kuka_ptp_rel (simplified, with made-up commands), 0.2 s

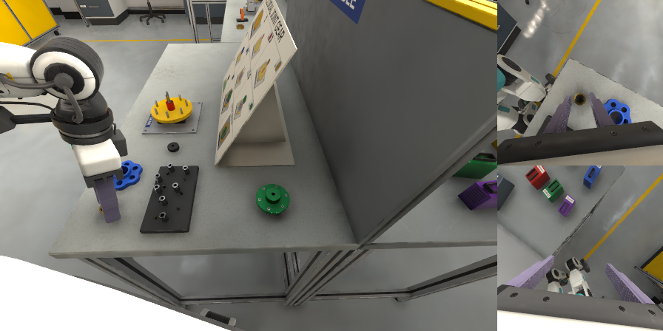R joints 154 69 -115 113 -55 114 -93, 310 -340 230, 0 0 -100, -64 -77 0, 128. L joints 129 71 -128 130 -76 98 19, 273 343 20, -24 17 -96, 58 81 0, 44. Torso joints 241. Base. Head 15 49. Camera 145 21 386, 63 17 -76, 27 -96 0

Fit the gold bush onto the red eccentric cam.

L: GRIP(4.3)
